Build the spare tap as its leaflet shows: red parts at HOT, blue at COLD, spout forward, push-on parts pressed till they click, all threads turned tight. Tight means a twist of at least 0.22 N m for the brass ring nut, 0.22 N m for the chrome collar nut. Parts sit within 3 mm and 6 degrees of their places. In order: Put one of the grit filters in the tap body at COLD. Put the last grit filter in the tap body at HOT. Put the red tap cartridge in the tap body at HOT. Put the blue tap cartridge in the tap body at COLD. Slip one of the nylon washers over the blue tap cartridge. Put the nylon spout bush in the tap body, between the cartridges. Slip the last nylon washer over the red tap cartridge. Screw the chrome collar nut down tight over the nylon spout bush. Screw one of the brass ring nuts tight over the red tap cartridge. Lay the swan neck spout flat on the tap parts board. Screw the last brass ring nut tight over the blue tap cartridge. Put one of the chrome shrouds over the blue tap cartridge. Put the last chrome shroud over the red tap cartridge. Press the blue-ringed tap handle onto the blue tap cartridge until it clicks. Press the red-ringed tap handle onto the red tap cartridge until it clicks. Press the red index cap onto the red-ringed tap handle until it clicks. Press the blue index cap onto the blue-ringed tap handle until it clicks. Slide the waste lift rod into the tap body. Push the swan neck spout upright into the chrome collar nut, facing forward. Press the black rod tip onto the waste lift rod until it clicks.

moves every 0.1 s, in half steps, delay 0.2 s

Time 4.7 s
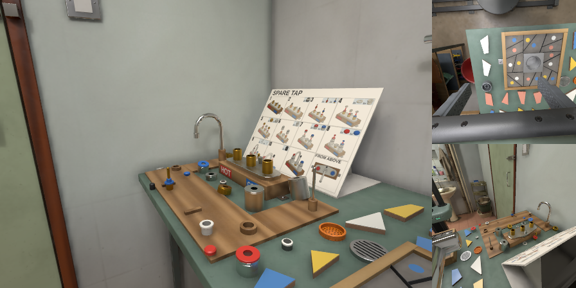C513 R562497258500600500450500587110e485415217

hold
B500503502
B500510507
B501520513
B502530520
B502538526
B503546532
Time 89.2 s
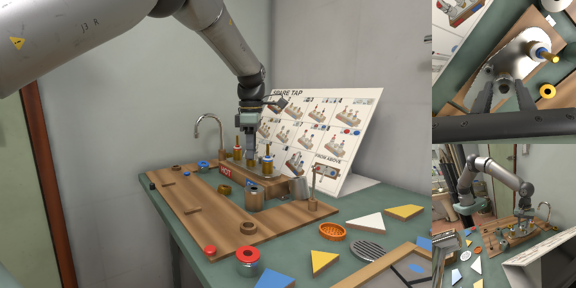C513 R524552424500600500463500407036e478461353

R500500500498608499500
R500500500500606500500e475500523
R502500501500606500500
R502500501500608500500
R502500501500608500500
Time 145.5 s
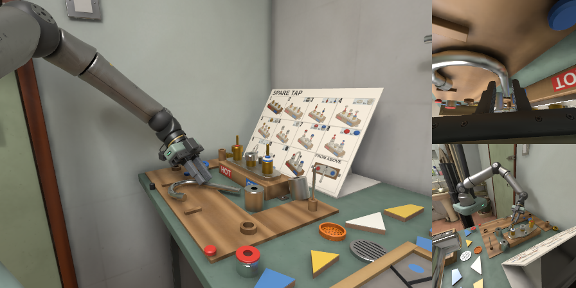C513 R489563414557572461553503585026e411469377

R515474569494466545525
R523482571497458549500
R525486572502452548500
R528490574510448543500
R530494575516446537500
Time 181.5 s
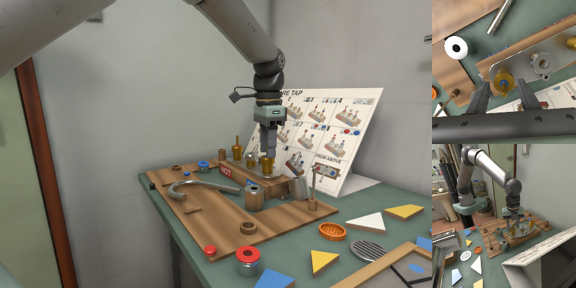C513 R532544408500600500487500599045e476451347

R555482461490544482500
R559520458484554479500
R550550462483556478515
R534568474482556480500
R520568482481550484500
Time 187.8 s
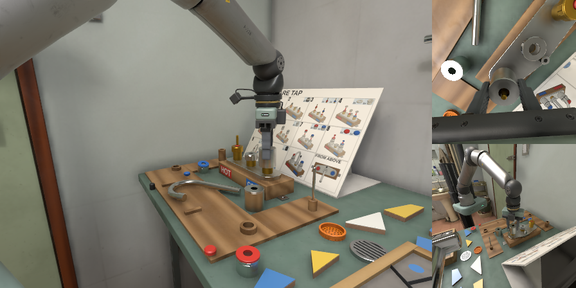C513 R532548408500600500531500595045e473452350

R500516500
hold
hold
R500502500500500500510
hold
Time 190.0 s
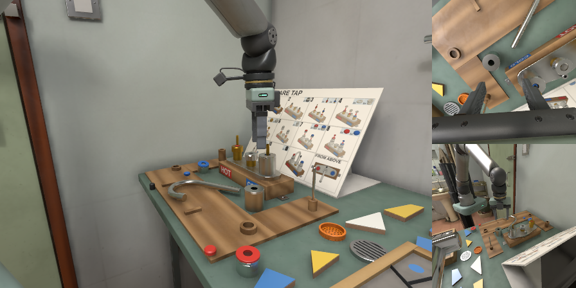C513 R523536390500600500497500600060e466435334

R494560487499472502500
R497550494500484500500
R499534497
R500518500500498500500
hold
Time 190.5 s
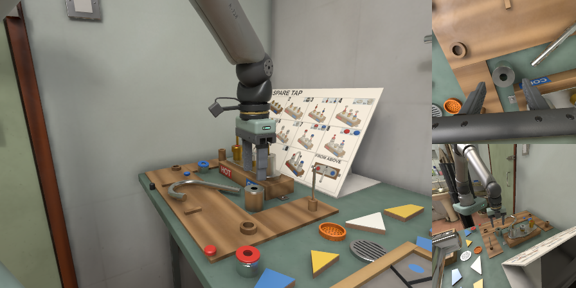C513 R520553383500600500470500595060e470437334

hold
hold
R500516500
R500532500
R500540500
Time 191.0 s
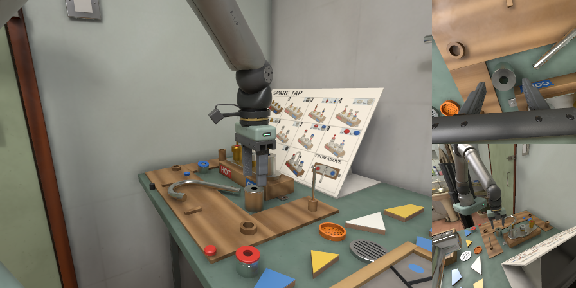C513 R520554384500600500469500595060e471438334

R500540500
R500532500
R500520500
R500510500
hold
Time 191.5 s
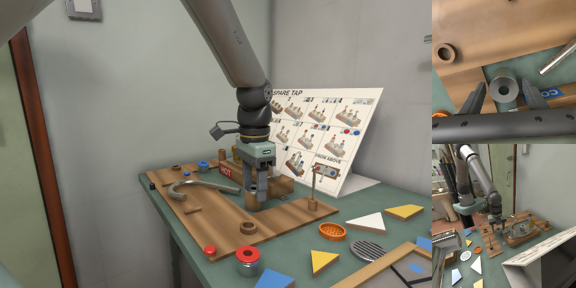C513 R520564383500600500469500595060e474442338

hold
R500498500500500500480
hold
hold
hold
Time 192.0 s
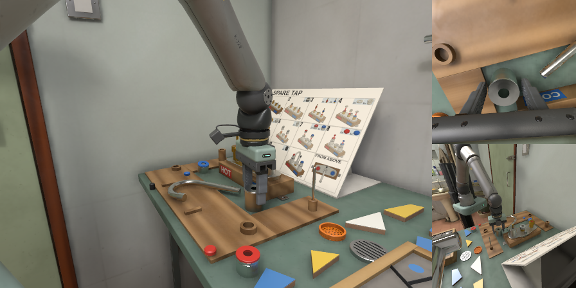C513 R520565383500600500469500595045e474443338

R500498500
R500488500
R500476500
R500474500
R500480500
R500488500
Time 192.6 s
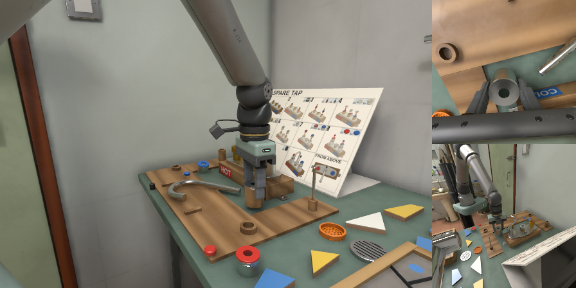C513 R520561383500600500469500595045e473441337

hold
hold
hold
R501478503
R499454509
R496432527
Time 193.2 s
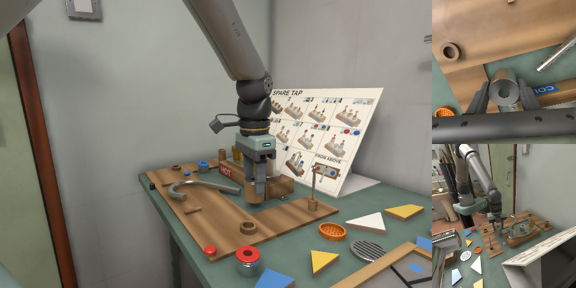C513 R520559383500600500469500595045e472439336

R496424546500496500500
R495426564500494500500
R493436575500496500500
R492446586500496500500
R492452588500494500500
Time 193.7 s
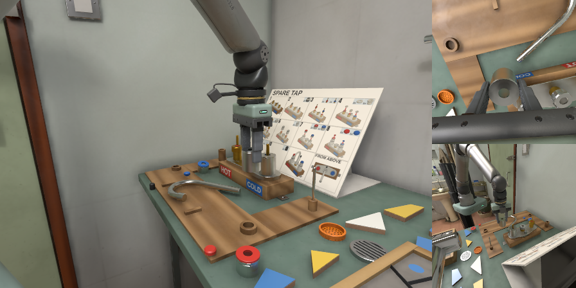C513 R519540395500600500467500594045e466437337

R492460593500494500500
R491466594500496500500
R492474597500496500500
R492482597502496501500
R493498591502496501500
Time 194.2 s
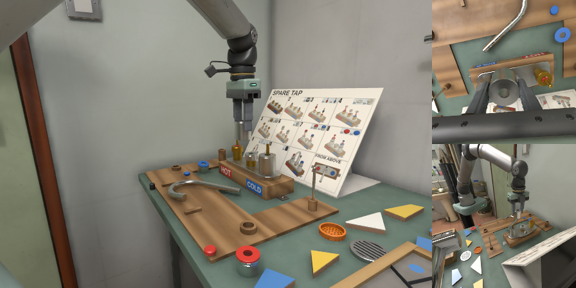C513 R516528421500600500462500593045e467448351

R494510578
R497520549501498498500
R499520522
R500512507
hold
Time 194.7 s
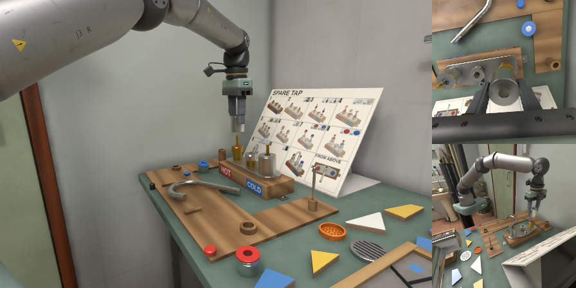C513 R515530440499600500460500592045e469465363

hold
hold
hold
R500506500
R500516500
R500534500
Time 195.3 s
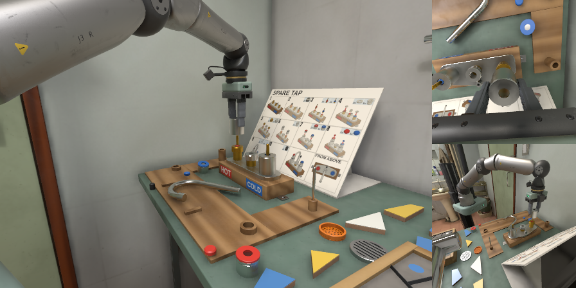C513 R515531441500600500460500592045e469465363

R500544500
R500540500
R501530498
R500524500
R500522500
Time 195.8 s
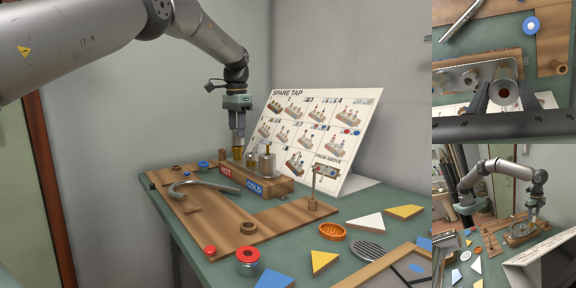C513 R515540441500600500460500592045e469467364

R500520500
R500518500
R500520500
R500520500
R500520500
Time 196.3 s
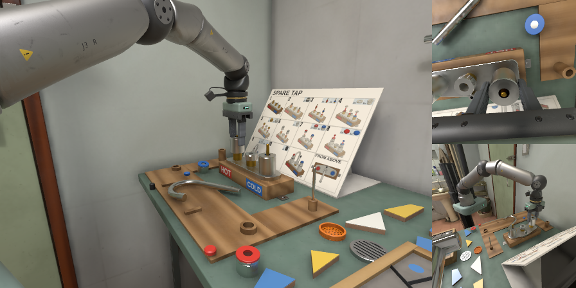C513 R515546441500600500460500592045e470469364

R500520500
R500518500
R500516500
hold
R500502500
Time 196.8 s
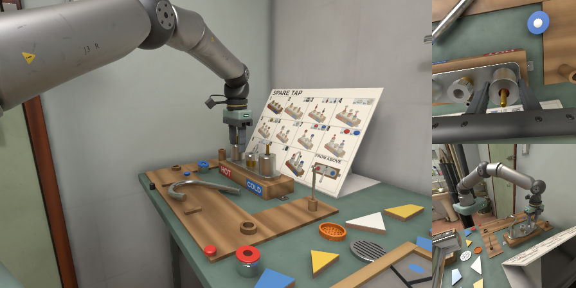C513 R515552441500600500460500592045e470471365

hold
hold
R500502500500500500510
hold
hold
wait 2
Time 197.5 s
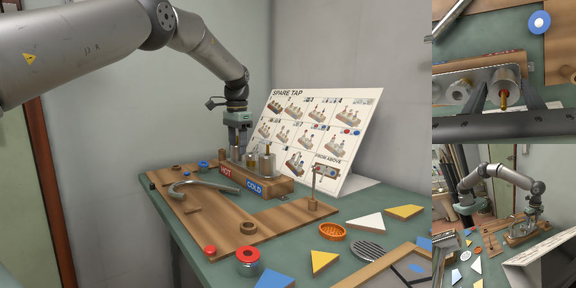C513 R515552441500600500460500592055e470471365

hold
R500484500
R500466500
R500448500
R496440500
R477442503503498502500
R457456507508494502500
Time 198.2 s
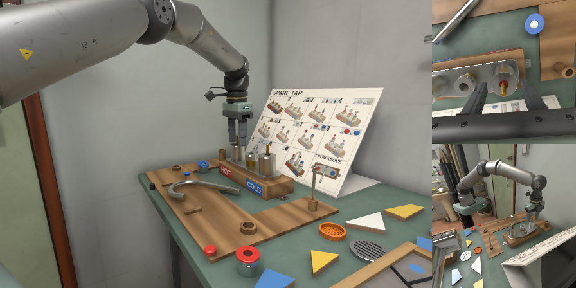C513 R515544441500600500460500592055e470469364

R434494510512488503500
R421530512518484506497e486450473
R420552514520484509500
R428560511522484510500
R444566513518484508500
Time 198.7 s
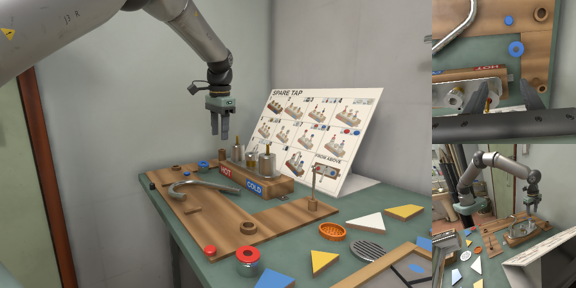C513 R499541443496599511451488586052e465456359

R462564510515488506500
R480550507509492505500
R491528504
R498514503
hold
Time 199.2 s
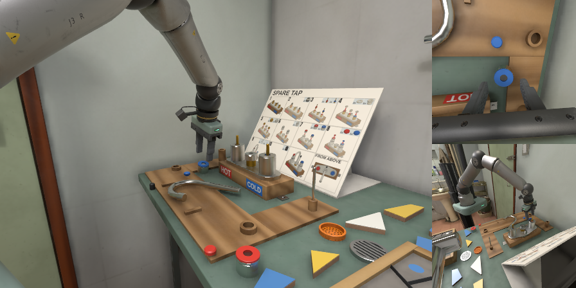C513 R487557446487596523443474578052e468456358

hold
hold
R497524505
R494546510
R493548512
R495534509
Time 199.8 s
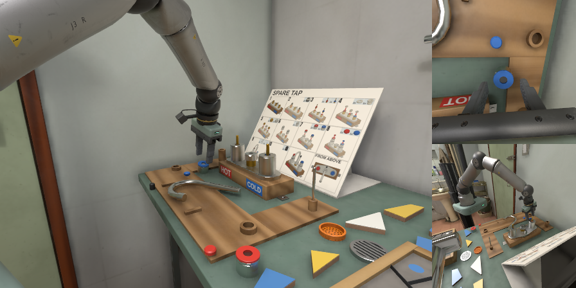C513 R487560447487596524443474578052e468458359

R498520503
hold
hold
R500500500500500500475
hold
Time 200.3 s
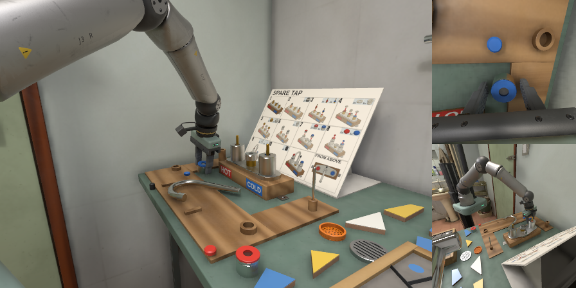C513 R486568449487596523443474578052e468463362

hold
hold
R500498500
R500486500
R501476498
R502474497
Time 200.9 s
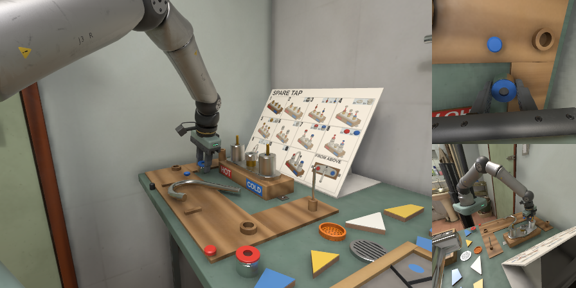C513 R486568449487596523443474578036e468463362

R502480497
R501488498
hold
hold
hold
